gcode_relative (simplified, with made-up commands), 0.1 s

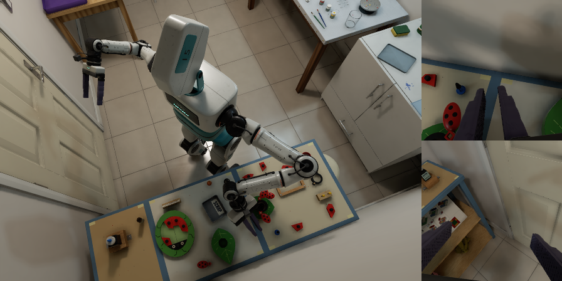R 368 -429 233, 68 34 -65, 12 -93 -36, 128. L 294 570 121, 9 69 -71, 99 -12 1, 21. Base. Camera 458 495 1339, -26 -28 -92, -67 74 -3

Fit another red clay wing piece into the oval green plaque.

T2 G91 G1 X-18.1 Y15.2 Z-1.1 A-0.2 B0.0 C4.1 S21.1
